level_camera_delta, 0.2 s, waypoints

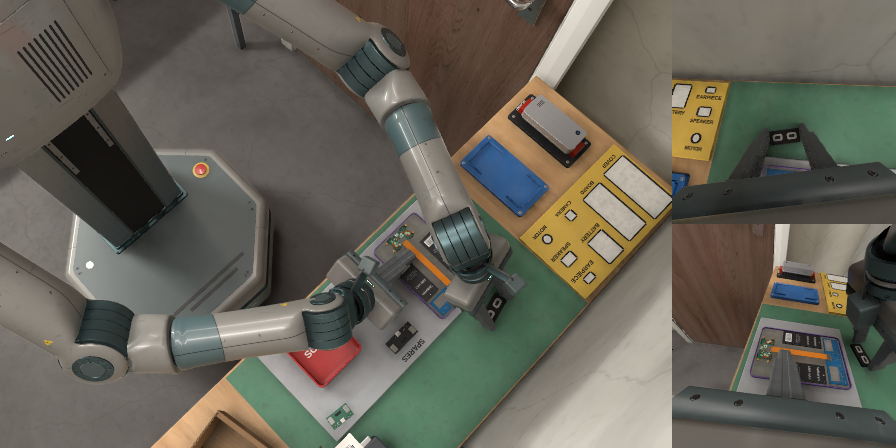R 127 1149 290, 55 64 54, 70 -1 -71, 0. L 286 1160 200, 40 88 -26, -55 0 -84, 55. Base. Camera 1179, 0 96 29, 100 0 0

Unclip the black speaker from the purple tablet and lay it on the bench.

R497517499498500503500 L500501500500500500511 B500500500
